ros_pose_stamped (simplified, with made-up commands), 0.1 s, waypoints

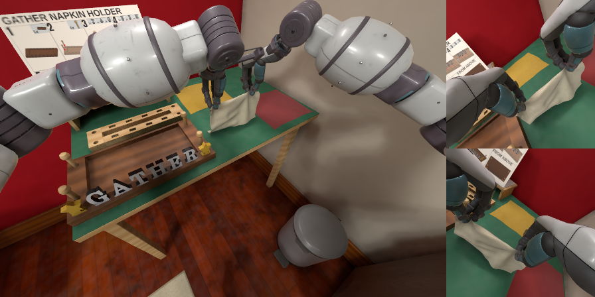R 807 -263 140, -1 0 -100, 91 42 -1, 0, tips 24 52 153, 29 70 153, 8 63 155. L 750 -103 139, 0 0 -100, -99 -16 0, 0, tips 23 -54 153, 31 -72 155, 6 -65 152. Base. Camera 257 -18 458, 65 -15 -75, -23 -97 0
right_pose: {position: {x: 0.8072, y: -0.2627, z: 0.1401}, orientation: {x: -0.538, y: -0.843, z: 0.003, w: 0.005}}
right_gripper: {position: 0.0000}
right_thumb: {thumb_x: 0.0243, thumb_y: 0.0521, thumb_z: 0.1527}
right_index: {index_x: 0.0294, index_y: 0.0703, index_z: 0.1530}
right_middle: {middle_x: 0.0075, middle_y: 0.0630, middle_z: 0.1554}
left_pose: {position: {x: 0.7497, y: -0.1031, z: 0.1392}, orientation: {x: 0.763, y: -0.646, z: 0.001, w: 0.001}}
left_gripper: {position: 0.0000}
left_thumb: {thumb_x: 0.0229, thumb_y: -0.0540, thumb_z: 0.1528}
left_index: {index_x: 0.0313, index_y: -0.0721, index_z: 0.1547}
left_middle: {middle_x: 0.0060, middle_y: -0.0653, middle_z: 0.1521}
base: {forward: 0.0000, left: 0.0000, turn_left: 0.000}

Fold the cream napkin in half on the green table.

right_pose: {position: {x: 0.7980, y: -0.2667, z: 0.1311}, orientation: {x: -0.538, y: -0.843, z: 0.004, w: 0.006}}
right_thumb: {thumb_x: 0.0252, thumb_y: 0.0792, thumb_z: 0.1400}
right_index: {index_x: 0.0290, index_y: 0.0560, index_z: 0.1472}
right_middle: {middle_x: 0.0072, middle_y: 0.0509, middle_z: 0.1487}
left_pose: {position: {x: 0.7407, y: -0.1061, z: 0.1302}, orientation: {x: 0.766, y: -0.643, z: 0.001, w: -0.003}}
left_gripper: {position: 0.0003}
left_thumb: {thumb_x: 0.0251, thumb_y: -0.0810, thumb_z: 0.1408}
left_index: {index_x: 0.0290, index_y: -0.0537, index_z: 0.1473}
left_middle: {middle_x: 0.0066, middle_y: -0.0615, middle_z: 0.1501}
base: {forward: -0.0001, left: 0.0003, turn_left: 0.001}
